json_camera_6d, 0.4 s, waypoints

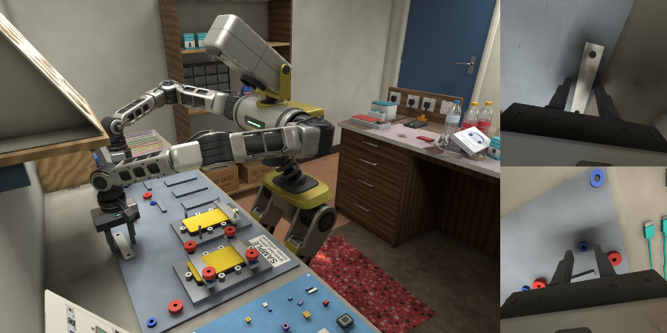R -484 44 1211, 3 91 42, -35 -38 85, 37. L -358 216 887, 3 91 42, -82 26 -51, 44. Base. Camera 1425, -3 -91 -42
{"right": {"position": [-0.484, 0.044, 1.211], "rotation": [-0.935, 0.176, -0.309, -0.354, -0.382, 0.854], "gripper": 0.037}, "left": {"position": [-0.358, 0.216, 0.887], "rotation": [0.576, 0.326, -0.750, -0.817, 0.261, -0.514], "gripper": 0.044}, "base": [0.000, 0.000, 0.000]}

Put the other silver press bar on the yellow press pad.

{"right": {"position": [-0.484, 0.045, 1.211], "rotation": [-0.931, 0.180, -0.316, -0.362, -0.380, 0.851], "gripper": 0.037}, "left": {"position": [-0.358, 0.217, 0.888], "rotation": [0.576, 0.324, -0.751, -0.817, 0.260, -0.514], "gripper": 0.017}, "base": [0.000, 0.000, 0.000]}
